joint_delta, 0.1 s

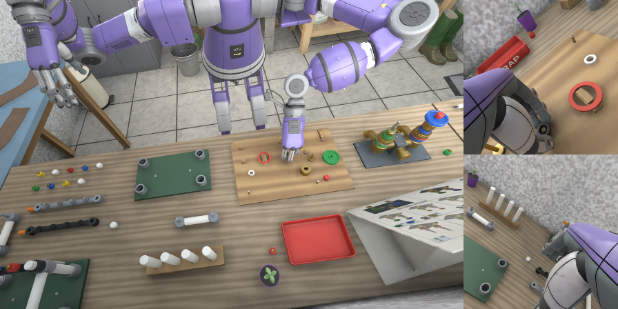R joints 4 69 77 124 91 -111 15, 295 -437 317, 0 0 -100, 100 0 0, 96, tips 15 -12 123, 21 106 124, 4 106 125, -13 107 122. L joints 112 46 -119 133 28 -68 96, 415 97 19, 0 0 -100, -98 18 0, 17, tips 15 -30 124, 24 -61 126, 7 -62 125, -10 -42 60. Torso joints 443. Base. Camera 791 -78 663, -53 -1 -85, 14 99 -9

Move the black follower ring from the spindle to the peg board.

R500500501500501499500500 L536517508522539497483505t500503500i500498500m500498500r500500500 B500500500
